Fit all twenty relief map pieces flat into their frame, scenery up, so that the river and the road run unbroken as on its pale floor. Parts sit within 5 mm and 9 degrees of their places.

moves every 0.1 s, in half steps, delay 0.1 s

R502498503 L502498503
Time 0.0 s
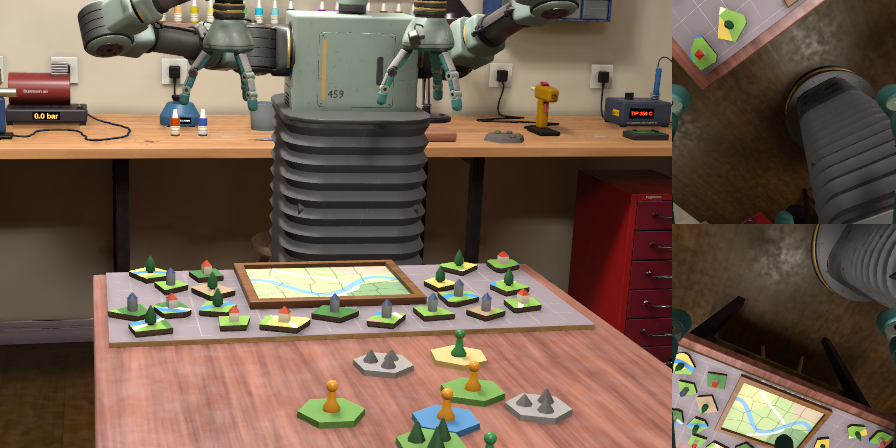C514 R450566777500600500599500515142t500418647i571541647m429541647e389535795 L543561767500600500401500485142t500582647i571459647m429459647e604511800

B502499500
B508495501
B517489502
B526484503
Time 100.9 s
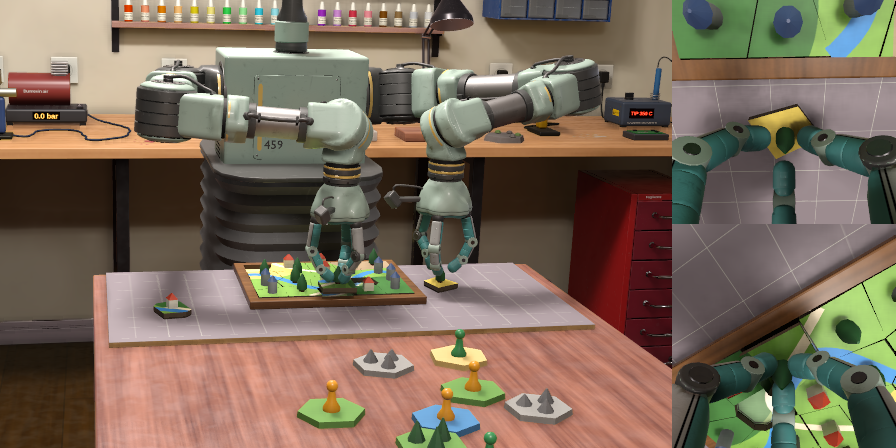C514 R504624684499600500434499575011t500486646i511506646m488507646e434560684 L548625705500600500435500576024t500520646i518490645m483490645e605552743

R497512499500498500500 L498508501t500499500i498501500m503501500
Lt500502501i501499501m498499501
R498500501 Li501500501
hold
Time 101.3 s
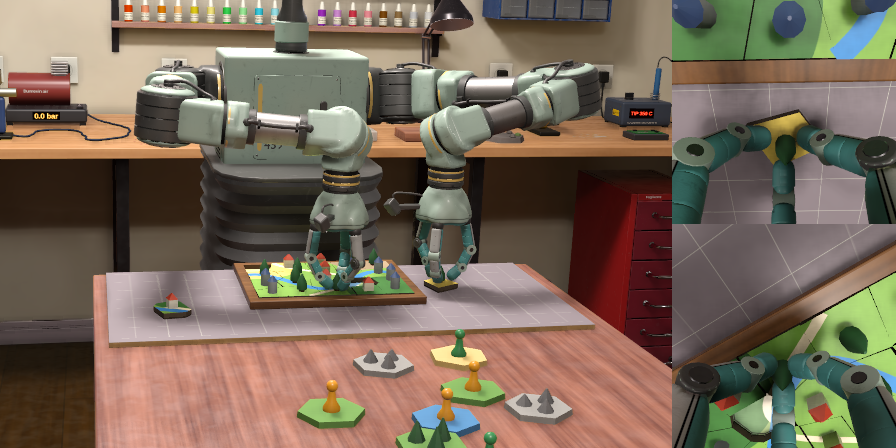C514 R503626684499600500433499574011t500486646i511506646m488507646e434561684 L548627705500600500435500576024t500521646i517490646m483490646e604552743

hold
Rt500503499i496497498m503498499 Lt500495500i496502500m504502500
R498496501t500501500i499500500m501500500 L498498501
Rt500498500i501501500m499501500 Lt500495500i495503500m504502500
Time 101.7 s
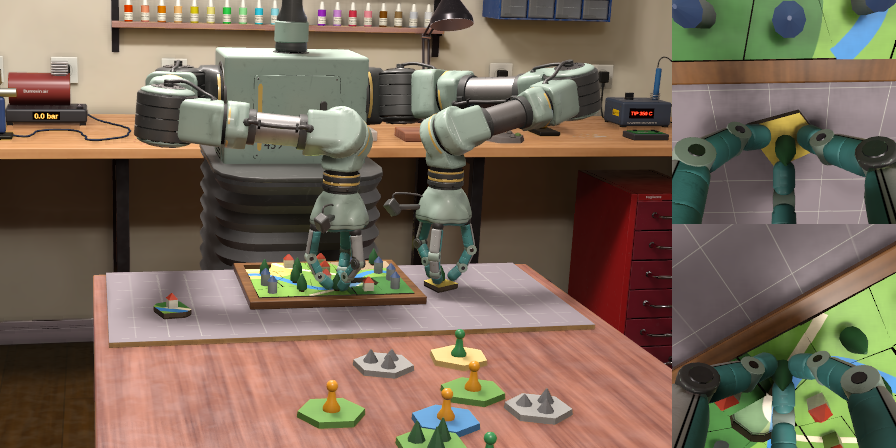C514 R504626684499600500433499574012t500485646i511507646m487507646e434561684 L548627705500600500435500576020t500517647i516491647m484491646e604552743

Rt500497500i502501500m498501500 Lt500495500i496503500m504502500
Rt500496499i503501499m497502499 Lt500496500i496503500m504502500
Rt500492500i509505500m493504500 L497496502t500499499i498501499m501501499
R498490501t500492500i509505500m492504500 L497484502t500496497i494503496m506504496
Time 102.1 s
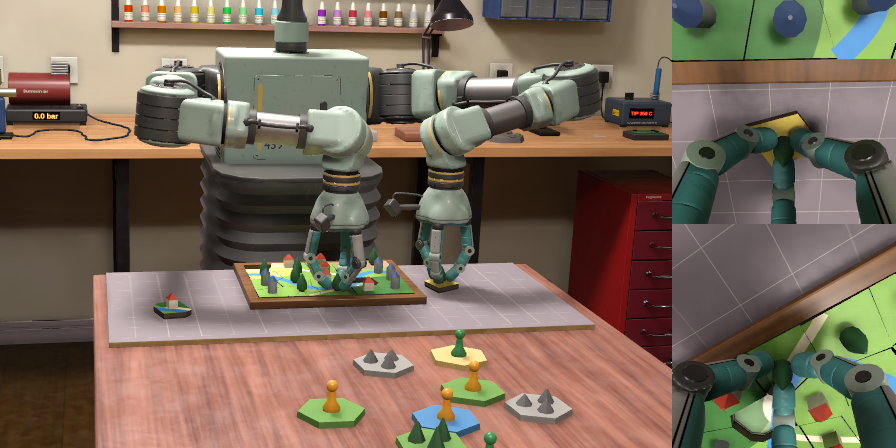C514 R504626684499600500433499574020t500480646i515509646m484509646e434561684 L548627705500600500434500576013t500514647i513493647m487492647e604552743

R497482502t500494501i508504501 L497468502500498500500t500492495i489506493m511507493
R497468502m496502501 L497446502t500490495i487507493m513508493
R491458501 L494432501500496500500
R477454493500494500500 L482434504500486500500
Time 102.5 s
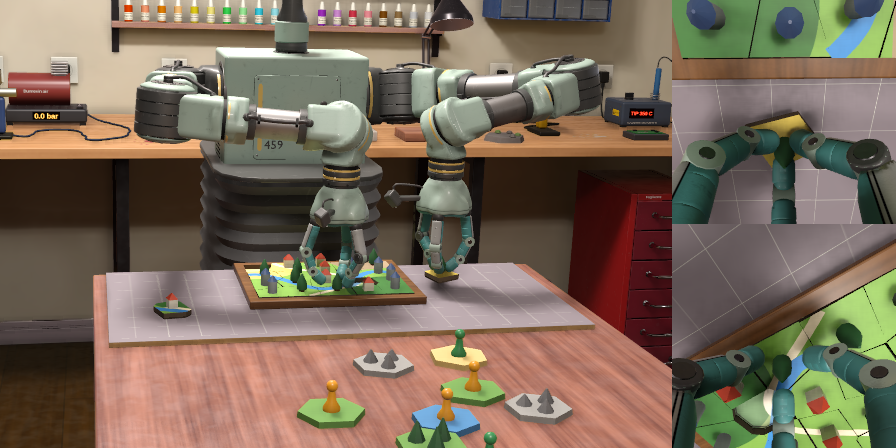C514 R503622684499600500433499574035t500474646i522512647m478512647e434558684 L548621706500600500434500575010t500513646i511494646m488493646e604549744

R457460484500486500500 L467446504500472500500
R429474473500476500500 L446466508500450500500
R402488464500468500500e407490501 L423482508500428500500
R380494455502460499500e388496506 L401494512500408500500
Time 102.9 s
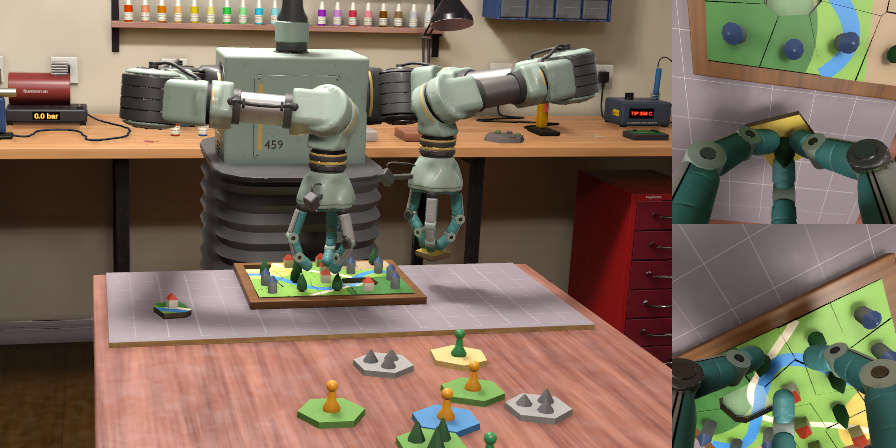C514 R494617680499600499425499566035t500474647i522512647m477513647e424554684 L540614706500600500418500557010t500513646i511494646m488493646e601546740

R367498449502454499500 L385498512500392500500
R358498447502452499500 L377498515500384500500
R356498446500450500500 L376498516500380500500
R356496446500450500500 L376498516500378500500
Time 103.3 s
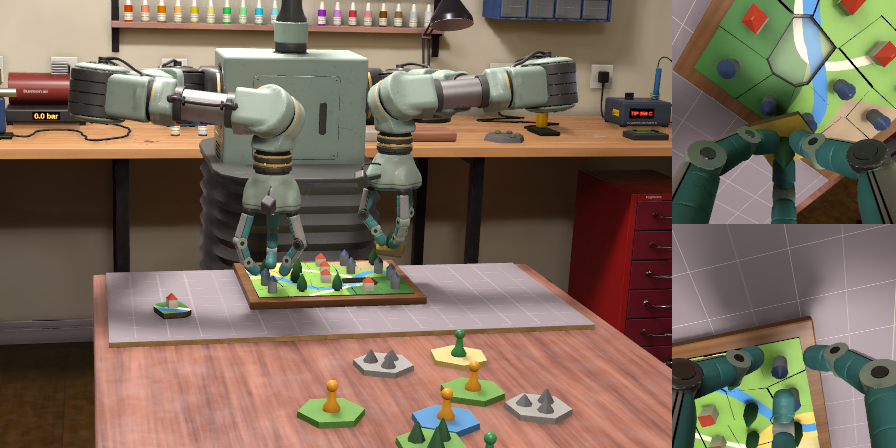C514 R471617671500600500410500544035t500474647i522512647m477513647e403552688 L521614708500600500400500497010t500513646i511494646m488493646e588549727

R358498447500452500500 L376498516501378502500
R371500451500456500500 L376498516499378503500
R385502456500460500500 L376498516498378501500e384544438
R412510468500468500500 L376498516500378500500e381546445
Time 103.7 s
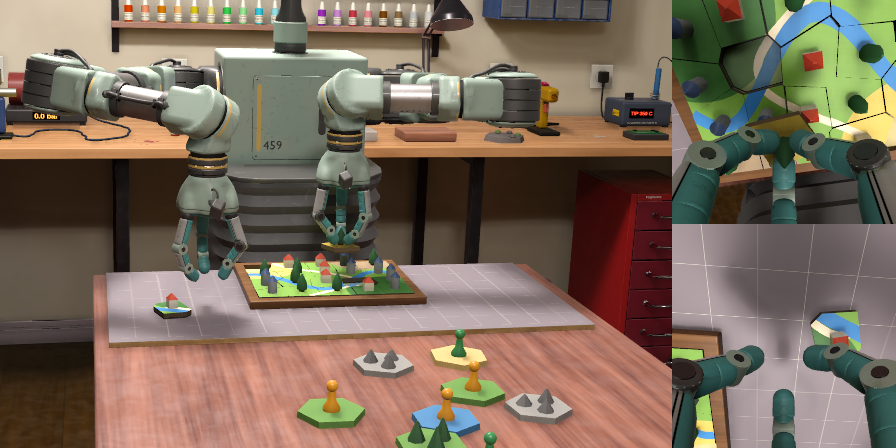C514 R449618662500600500402500519035t500474647i522512647m477513647e386551694 L500614711500600500426500433010t500513646i511494646m488493646e570555715

R436514476500476500500 L378498517500378500500e379548453
R464512487 L385496515501384502500e381546463
L394500514498392501500
R496500500498498501500 L410508514498410501500
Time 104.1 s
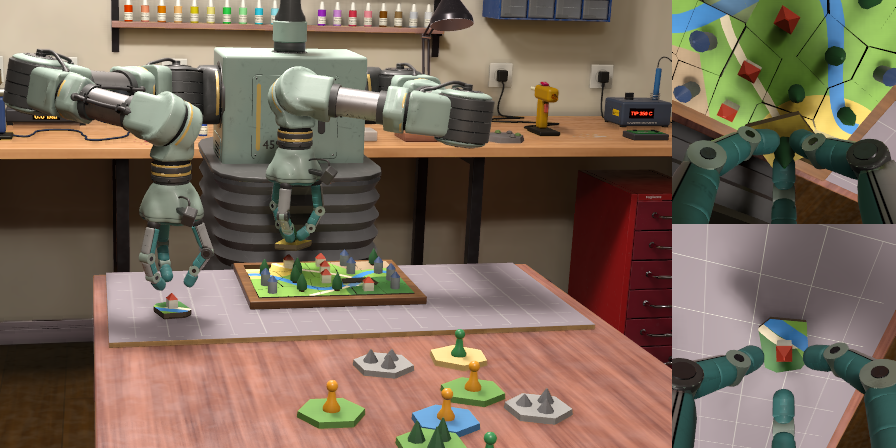C514 R440620659500600500400500508035t500474647i522512647m477513647e381552697 L478614713500600500491500400010t500513646i511494646m488493646e549563708

L429520511500428500500
R502496503 L451536509501450502500
L471548506501468502500
L488540503
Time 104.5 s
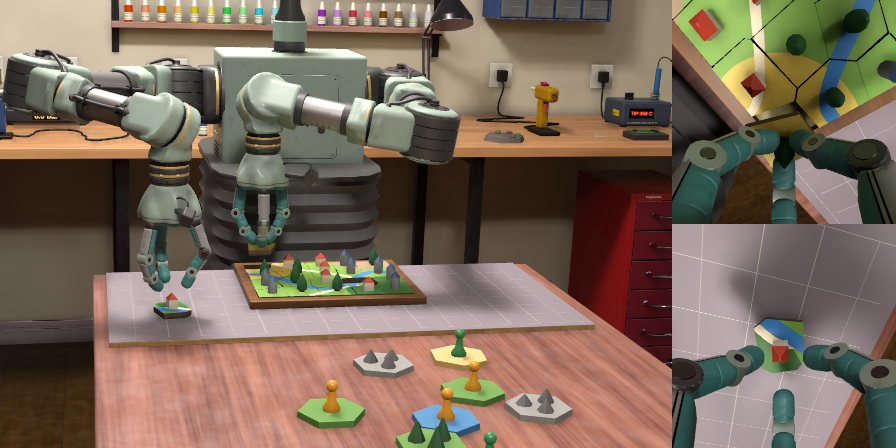C514 R440620659500600500400500508035t500474647i522512647m477513647e381552697 L470619714500600501518501402010t500513646i511494646m488493646e539570707

L497522502498494501500
hold
hold
hold
